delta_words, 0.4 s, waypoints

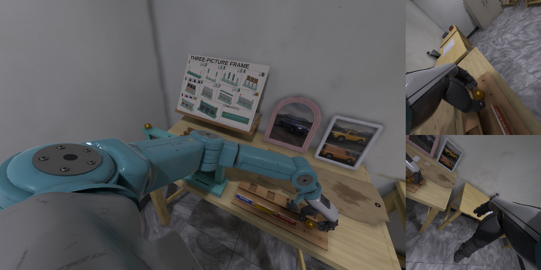R 468 322 -133, 0 100 0, 77 0 64, 96, tips 15 -12 123, 21 106 124, 4 106 125. L 362 569 235, 0 100 1, -91 -1 41, 40, tips 15 -20 125, 21 -74 126, 4 -74 125. Base. Head 51 39. Camera 604, 0 63 77, 100 0 0

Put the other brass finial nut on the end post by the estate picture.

R right 0t500500500m500500500 L down 11 tipaway 0 close 1t500497500i500501500m500501500 B500500500
